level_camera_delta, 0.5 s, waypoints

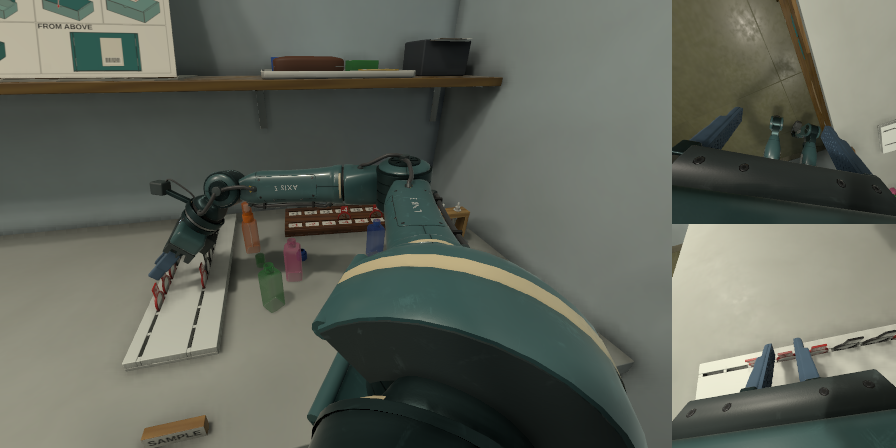R -334 338 438, -69 70 -15, -22 -1 97, 27. L -518 160 -53, 0 100 0, 39 0 92, 110. Base. Head -67 29. Camera 407, 0 49 87, 100 0 0

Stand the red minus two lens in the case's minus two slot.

R500511500500500500499 L500500500 B500500500
